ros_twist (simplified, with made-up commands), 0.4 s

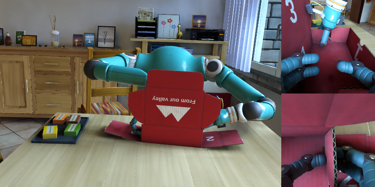R 586 -72 9, 38 -15 -91, 2 -99 17, 0, tips 0 -10 128, 12 6 130, -12 5 131. L 551 110 72, 1 -96 -28, -100 1 -8, 27, tips 0 23 130, 12 -22 131, -12 -22 131. Base. Camera 1553 61 422, -96 -14 -24, -15 99 3

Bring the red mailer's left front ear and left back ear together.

right_twist: {linear: {x: 0.000, y: 0.000, z: 0.000}, angular: {x: 0.00, y: 0.00, z: 0.00}}
right_gripper: {position: 0.000}
right_thumb: {thumb_x: 0.000, thumb_y: 0.000, thumb_z: 0.000}
right_index: {index_x: 0.000, index_y: 0.000, index_z: 0.000}
right_middle: {middle_x: 0.000, middle_y: 0.000, middle_z: 0.000}
left_twist: {linear: {x: 0.003, y: 0.003, z: -0.002}, angular: {x: 0.00, y: 0.06, z: 0.00}}
left_gripper: {position: 0.017}
left_thumb: {thumb_x: 0.000, thumb_y: -0.009, thumb_z: 0.000}
left_index: {index_x: 0.000, index_y: 0.012, index_z: 0.000}
left_middle: {middle_x: 0.000, middle_y: 0.014, middle_z: 0.000}
cmd_vel: {linear: {x: 0.000, y: 0.000}, angular: {z: 0.000}}
